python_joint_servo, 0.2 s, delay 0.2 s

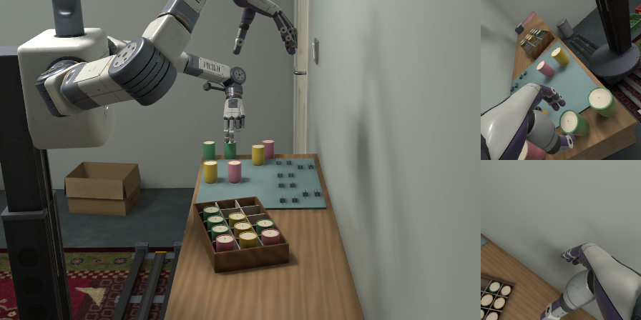R joints 112 52 -67 102 -97 103 -132, 519 -247 549, 0 0 -100, 100 0 0, 96, tips 15 -12 123, 21 106 124, 4 106 125, -13 107 122, -28 104 102. L joints 68 63 -94 40 133 -89 -127, 467 559 88, 0 0 -100, 9 100 0, 52, tips 15 -13 124, 24 -81 126, 7 -80 125, -10 -40 66, -21 -39 59. Torso joints 785. Base. Camera 393 -1598 786, 5 94 -34, 100 -6 -2
right.servo_j([1.946, 0.903, -1.164, 1.787, -1.695, 1.792, -2.305])
right.gripper.move(0.096)
right.move_thumb(0.015, -0.012, 0.123)
right.move_index(0.021, 0.106, 0.124)
right.move_middle(0.004, 0.106, 0.125)
right.move_ring(-0.013, 0.107, 0.122)
right.move_little(-0.028, 0.104, 0.102)
left.servo_j([1.191, 1.097, -1.633, 0.694, 2.327, -1.550, -2.215])
left.gripper.move(0.052)
left.move_thumb(0.015, -0.013, 0.124)
left.move_index(0.024, -0.081, 0.126)
left.move_middle(0.007, -0.080, 0.125)
left.move_ring(-0.010, -0.040, 0.066)
left.move_little(-0.021, -0.039, 0.059)
torso.move(0.785)
base.move(0.000, 0.000, 0.000)

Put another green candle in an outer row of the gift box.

right.servo_j([1.946, 0.904, -1.164, 1.788, -1.695, 1.792, -2.305])
left.servo_j([1.138, 1.055, -1.618, 0.628, 2.339, -1.538, -2.257])
left.gripper.move(0.040)
left.move_thumb(0.015, -0.018, 0.124)
left.move_index(0.024, -0.074, 0.126)
left.move_middle(0.007, -0.073, 0.125)
